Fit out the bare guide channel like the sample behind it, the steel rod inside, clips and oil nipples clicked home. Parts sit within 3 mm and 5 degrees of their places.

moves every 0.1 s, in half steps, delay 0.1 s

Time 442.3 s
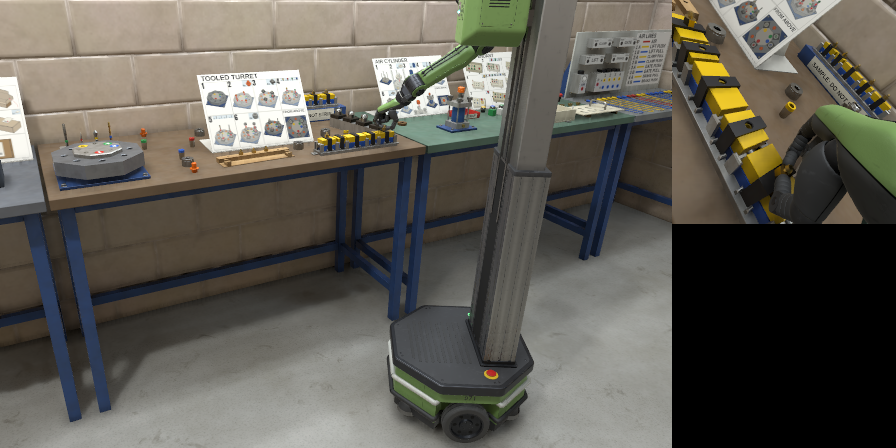C525 R551641789498600506414495552003t518534606i518558608m507545563r490542556e633551774

Rt500498500i500501500
Rt500497501i499503500
Rt500496502i499504500
Rt500496500i499506500m500499503r500499502
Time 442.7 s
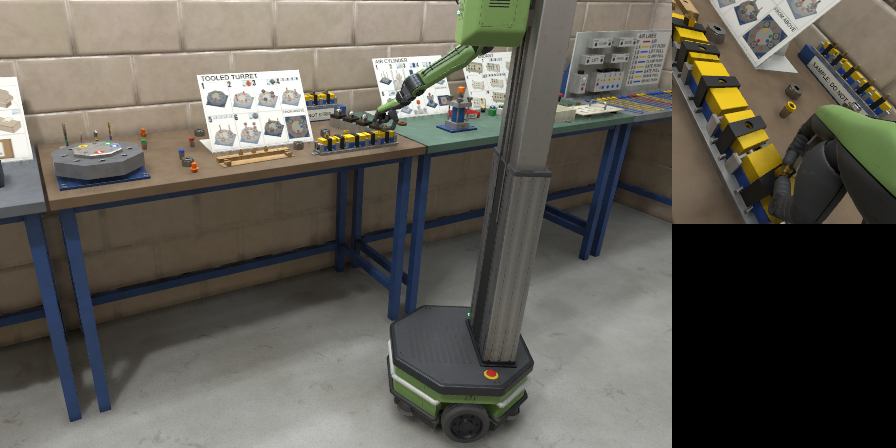C525 R551642789498600506414495552006t518532607i518560608m507545563r490542556e633551774

Rt500498499i500504500m500499507r500499505
Ri500502500m500498507r500498506
R499494498m500500506r500499506
R500486500500496500500m499500504r500499505
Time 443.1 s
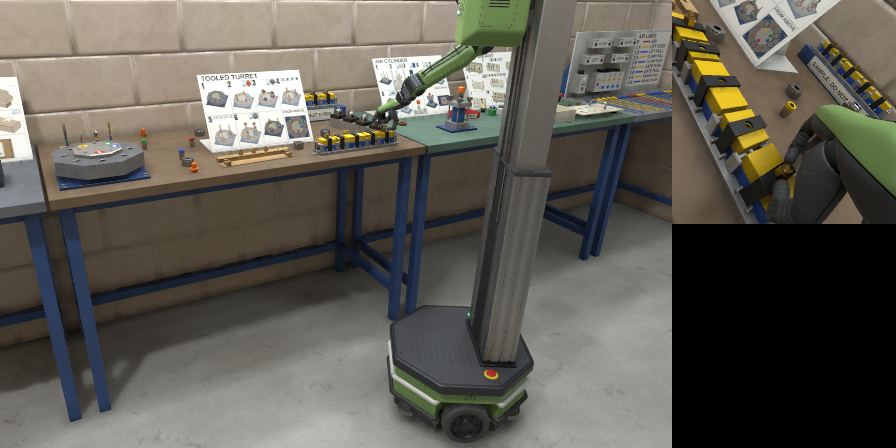C525 R551642789498600506414495552011t518528606i518565608m507543569r490541561e633551774

R503480500500486500500t500501500m499500503
R507478499500474500500m500500502r500500502
R513482497500462500500
R516488498500454500500
